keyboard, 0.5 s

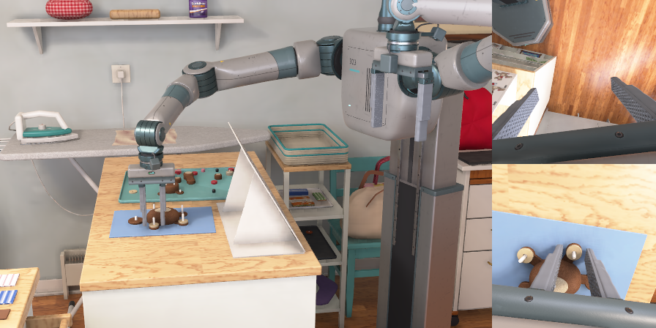R -268 709 1806, 0 100 0, -99 0 -12, 39. L 320 338 1390, 0 100 0, 48 0 -87, 128. Base. Camera 736, 0 29 96, 100 1 0

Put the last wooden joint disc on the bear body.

R> a5 r43 w17
